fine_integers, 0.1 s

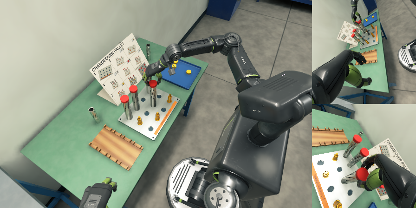R 530 -184 241, 0 0 -100, 83 55 0, 39, tips 15 19 124, 24 72 125, 5 73 125, -10 43 56, -22 42 51. L 353 388 336, 0 0 -100, -42 91 -1, 52, tips 15 -14 124, 24 -80 125, 6 -80 125, -10 -40 66, -22 -39 59. Base. Camera 194 352 977, 28 -48 -83, -86 -50 0
53045,-18445,24118,-14850,-27677,46,3853,1464,1924,12432,2386,7249,12508,549,7305,12484,-1010,4303,5580,-2205,4152,5079,35268,38751,33609,-6752,30652,-83,5156,1501,-1355,12447,2361,-7992,12518,613,-8030,12505,-958,-4037,6627,-2161,-3925,5950,0,0,0

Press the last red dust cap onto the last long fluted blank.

52988,-18460,23521,-14848,-27684,55,2360,1654,4930,11623,2198,5681,12113,548,5905,11995,-1022,4326,5568,-2137,4170,5147,35260,38750,33614,-6752,30652,-62,5198,1510,-1316,12371,2325,-8000,12468,670,-8061,12561,-958,-4038,6639,-2147,-3933,5946,2,-6,-2
